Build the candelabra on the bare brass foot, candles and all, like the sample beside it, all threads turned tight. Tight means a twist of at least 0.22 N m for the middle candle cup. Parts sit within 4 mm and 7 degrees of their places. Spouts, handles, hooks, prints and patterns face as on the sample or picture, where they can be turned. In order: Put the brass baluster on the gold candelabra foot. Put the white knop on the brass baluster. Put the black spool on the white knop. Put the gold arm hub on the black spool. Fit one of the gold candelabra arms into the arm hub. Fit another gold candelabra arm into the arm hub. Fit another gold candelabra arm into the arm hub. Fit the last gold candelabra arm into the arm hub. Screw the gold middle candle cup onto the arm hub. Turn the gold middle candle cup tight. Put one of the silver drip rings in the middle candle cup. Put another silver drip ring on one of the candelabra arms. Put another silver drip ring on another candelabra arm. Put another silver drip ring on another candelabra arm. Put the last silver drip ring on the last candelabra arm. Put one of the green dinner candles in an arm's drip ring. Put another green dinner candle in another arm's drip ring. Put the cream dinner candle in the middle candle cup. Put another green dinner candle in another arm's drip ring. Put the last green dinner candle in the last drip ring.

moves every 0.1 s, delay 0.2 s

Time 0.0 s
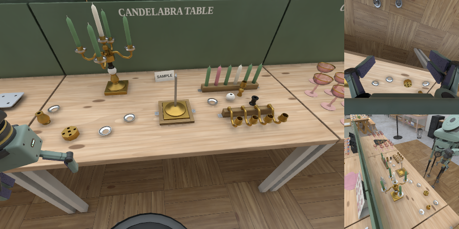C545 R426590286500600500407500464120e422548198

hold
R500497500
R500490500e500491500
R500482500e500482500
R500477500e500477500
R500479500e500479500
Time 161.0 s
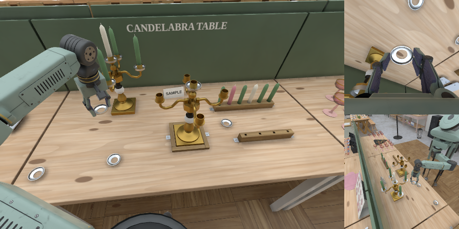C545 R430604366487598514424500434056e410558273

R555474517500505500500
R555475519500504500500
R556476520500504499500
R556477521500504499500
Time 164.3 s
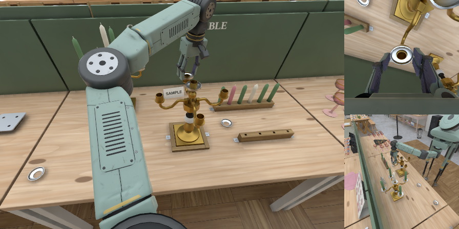C545 R516587399491599514412499453056e465547323

R500505500
R500505500
R500505499
R500504499
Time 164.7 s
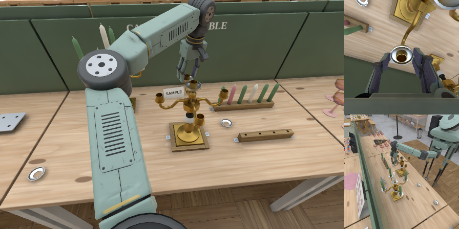C545 R516589399491599514412499453056e464548323

hold
hold
R500501500500500500520
hold
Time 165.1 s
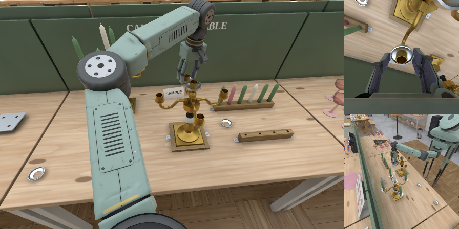C545 R516590398491599514412499453056e464548323

hold
hold
hold
hold
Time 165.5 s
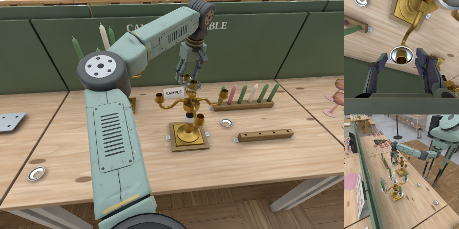C545 R516591398491599514412499453074e464548323

R500498500
R501491499
R500482497
R491475490
R478474483500499500500
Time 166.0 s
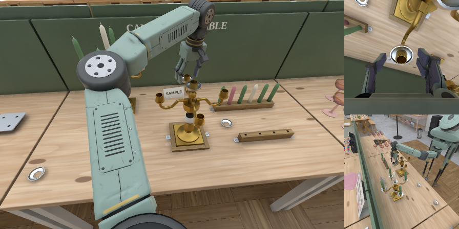C545 R516589398491599514412499453076e464548323

R462483475500497500500
R450494470500496500500e452498473
R444505468500496500500
R444510468499496500500
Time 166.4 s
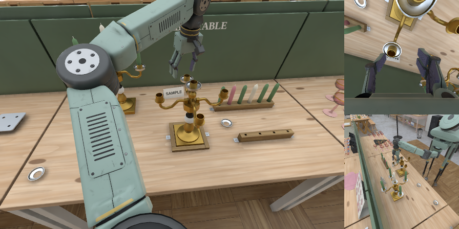C545 R508580392491599515412499452076e456543317

R444514468499495500500
R444517468499495500500
R445519469499496500500
R445520470499496500500
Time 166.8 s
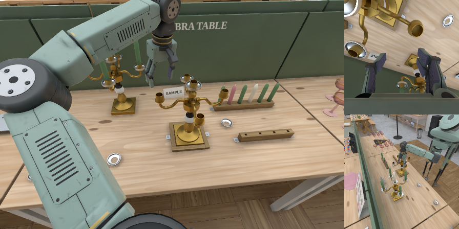C545 R485583379490598515416499446076e434544303

R444521470500496500500
R445522470500495500500
R447522471499496500500
R446524470499496501500
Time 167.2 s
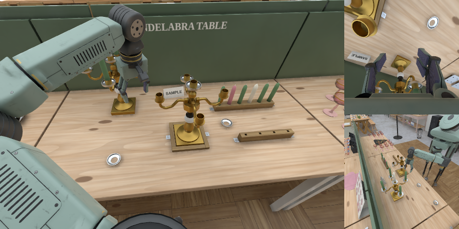C545 R462591366489598514419500442076e418550285

R447524471500496501500
R447524472500495500500
R447523472500495500500
R448524472500496500500
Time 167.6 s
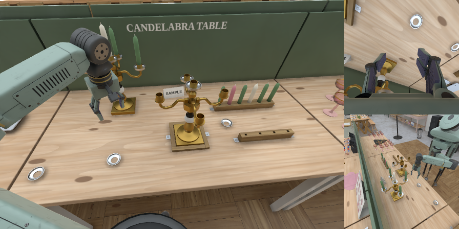C545 R440601354488598514422500437076e408557265

R446525472500496501500
R446524472500496501500
R446524472500496501500
R447523473500496500500e499518468
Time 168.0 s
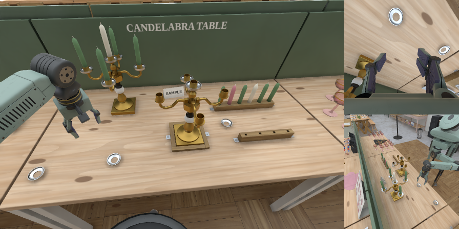C545 R418611342488598514427500432076e404565247

R446525472499496500500e501518470
R447524473500496501500e501517475
R448525474500496501500
R448527474500496501500
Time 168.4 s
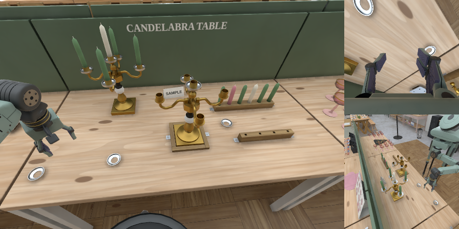C545 R395621331487598513431500428076e403572233

R452531478500497501500
R457532481500497501500
R470529488
R483522495
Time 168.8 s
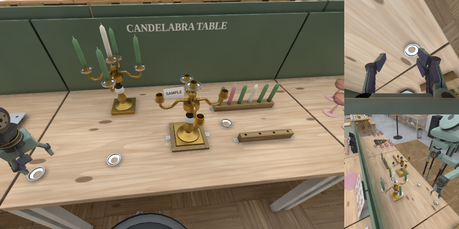C545 R373633320486598512434500425076e404579225

R494511500
R499504501
hold
hold
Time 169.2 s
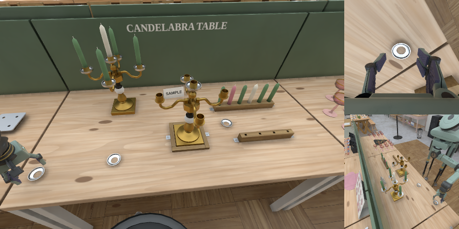C545 R364642317486598512435500424076e404584225

R499509502500499500500
R497518504
R497522505
R497519504501500500500
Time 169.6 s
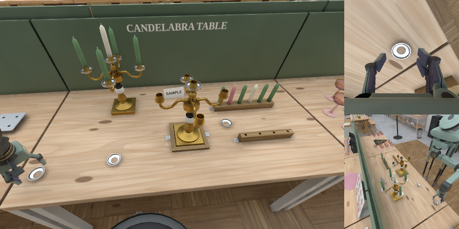C545 R364643317485598512436499423076e404584225

R499512501
R499504500
hold
hold
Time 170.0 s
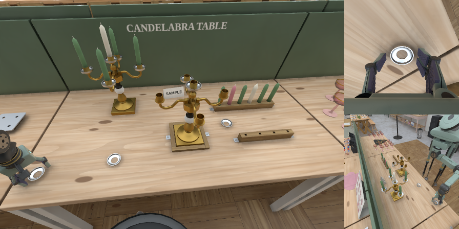C545 R363651319485598512436500423076e404588227

R500500500500500500476
hold
hold
hold
hold
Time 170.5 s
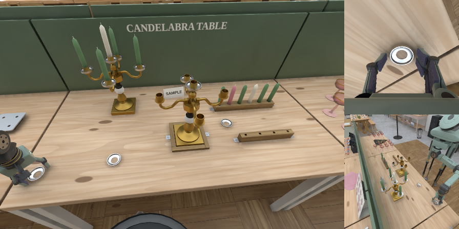C545 R363651319485598512436500423069e404588227

hold
R501494501
R503484501
R511472504e499488500
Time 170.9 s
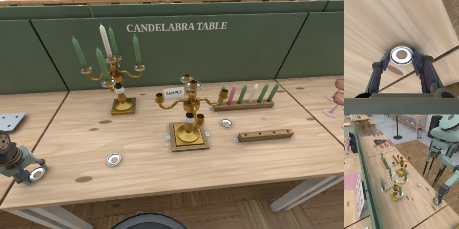C545 R363651319485598512436500423056e404588227

R524462508500502500500e499484501
R539458513500503499500e499481503
R548458516500504500500e499478505
R551463518499505499500e498481510
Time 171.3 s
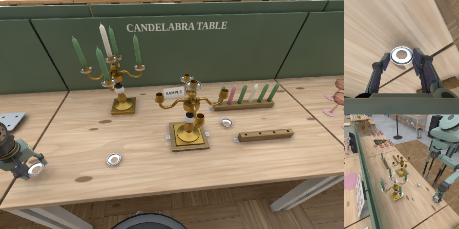C545 R368641320485598513435500424056e404583226

R553465519499505499500
R555465519500505499500
R555468519500505499500
R553467519500505499500
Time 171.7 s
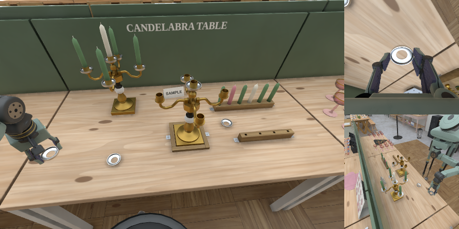C545 R389624327486598513431500428056e404575230

R555464520500505499500
R554463519500505500500
R553464518500505500500
R553464519500505499500
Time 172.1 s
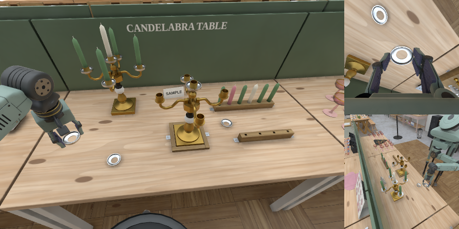C545 R412610335487598514426500433056e404566239

R553465518500505499500
R553466519500506499500
R554468519500506500500
R555471520500505500500
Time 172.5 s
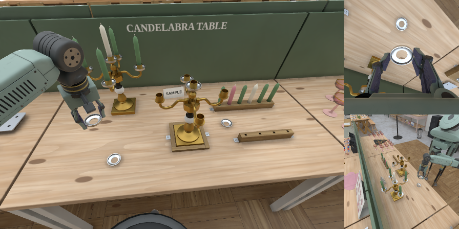C545 R434595343488598515421500438056e406555253

R557473520500505499500
R559476520500506499500
R560481521500506500500
R559489521501505500500
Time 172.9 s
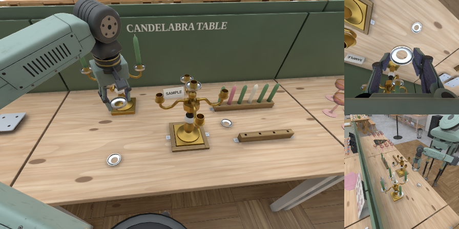C545 R457582351489598515417500445056e414545270

R558498520501505499500
R545508515501504499500
R526516509
R511516504500501500500
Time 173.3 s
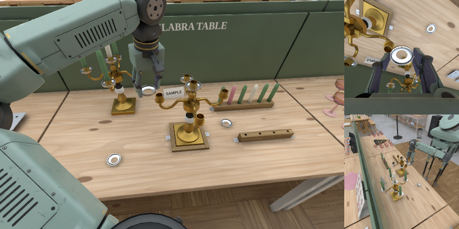C545 R482577359491598516413500451056e425538287

hold
R500502500
hold
hold
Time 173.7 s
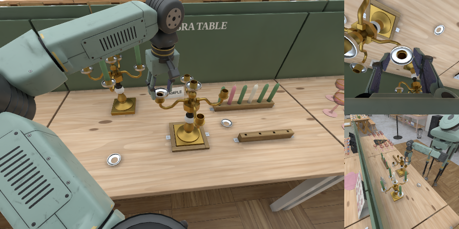C545 R490582361491598516412500453056e429539293

R499500501
R498501503500500499500
R497502504
R496502505501500499500
R497502505501500499500
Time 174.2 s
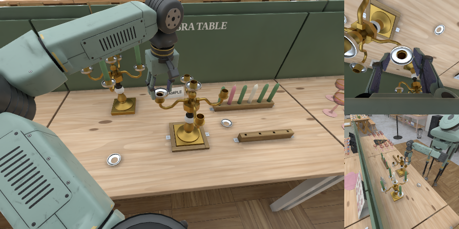C545 R489582362492598517412500453056e428540293

R498503504
R499504503500500499500
R499505501
R500505500
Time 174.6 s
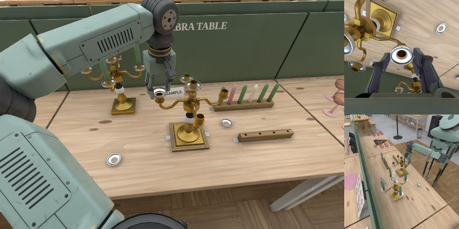C545 R488583364493598517412502453056e428541293

R500505500
R501505500
R500506500
R500506500
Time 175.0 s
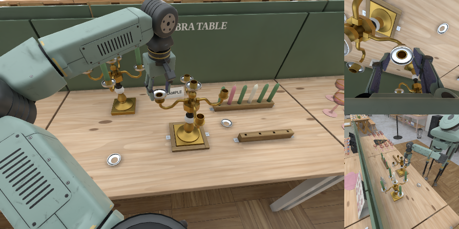C545 R488585364494598517412502453056e427542293

R500506500
R501505500
R501505500
R501505500
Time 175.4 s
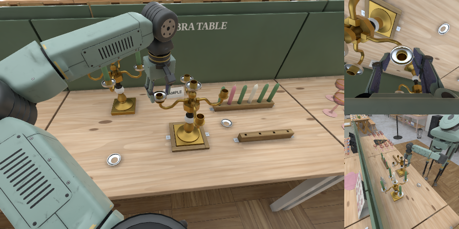C545 R488588364493598517412502453056e427543293

R500506500
R500504500
R500502500
hold
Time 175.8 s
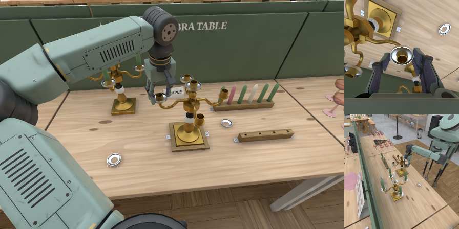C545 R488590364493598517412502453056e426544294

hold
hold
R500500500500500500520
hold
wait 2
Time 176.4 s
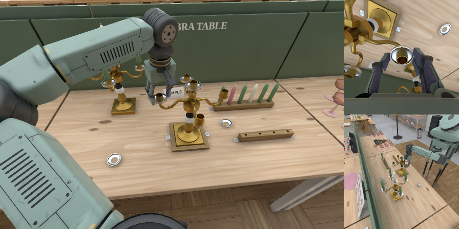C545 R488591364494598517412502453058e426544293

hold
hold
R500499500
R500491499
R500482496
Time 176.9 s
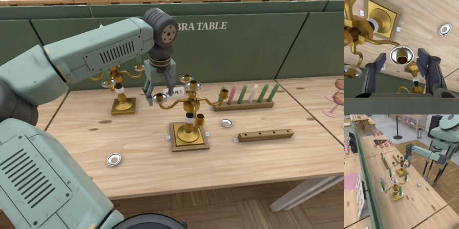C545 R488591364494598517412502453076e426544293

R493475486
R484476476
R471491467
R462511463499500501500
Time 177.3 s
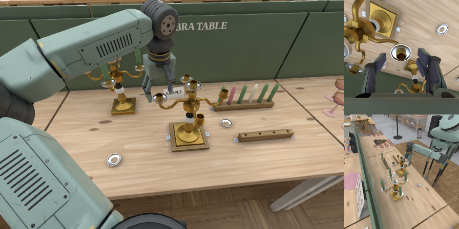C545 R487584362494598517412502453076e426542291

R458530466
R459542472
R461550478
R462552482499500501500
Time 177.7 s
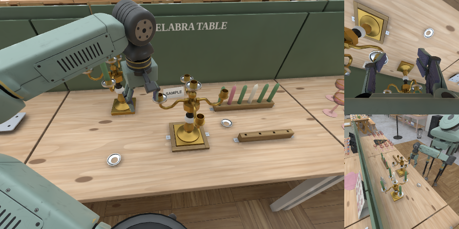C545 R473586348493598517412502453076e415546275

R464552484
R463553483
R464552483
R465551483500500501500
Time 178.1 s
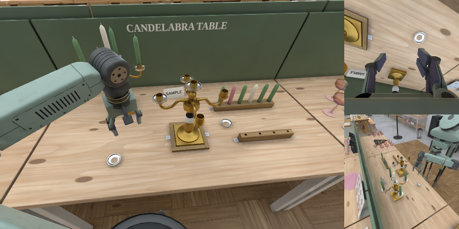C545 R457608340492598517411501453076e406560260

R468552486
R473549490
R483540495
R491527499
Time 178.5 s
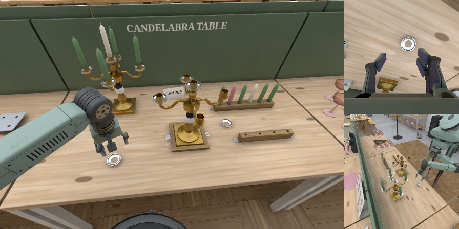C545 R443630333492598517411500454076e403573245

R497513501
R499504501
hold
hold
